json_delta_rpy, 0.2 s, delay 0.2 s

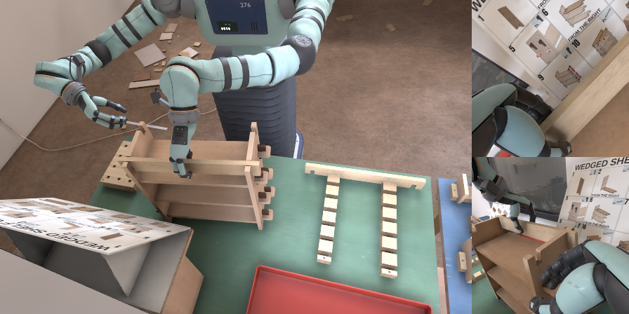R 527 -219 1129, -33 71 -62, 90 43 0, 20, tips 13 23 104, 18 55 105, 3 56 105. L 647 4 1110, -2 -1 -100, -100 -7 2, 22, tips 13 -22 104, 18 -56 105, 3 -56 105. Base. Camera 991 298 1692, -53 -26 -81, -23 96 -15

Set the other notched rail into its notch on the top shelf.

{"left": {"position": {"x": 0.0, "y": 0.1, "z": 19.4}}}
